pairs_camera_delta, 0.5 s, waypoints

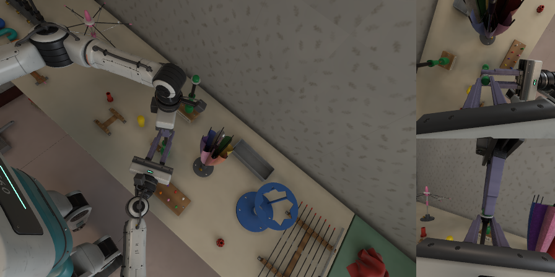R -143 -19 791, 26 -86 43, 95 32 6, 27. L -137 -30 755, -19 39 90, -8 91 -41, 25. Base. Camera 935, 19 -39 -90

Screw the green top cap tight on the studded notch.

R: position x=+0 y=+0 z=+0 rotation rx=+0.0 ry=+0.1 rz=-0.1 grip=-7 | L: position x=+0 y=+0 z=+0 rotation rx=-11.5 ry=+24.1 rz=+55.4 grip=-6
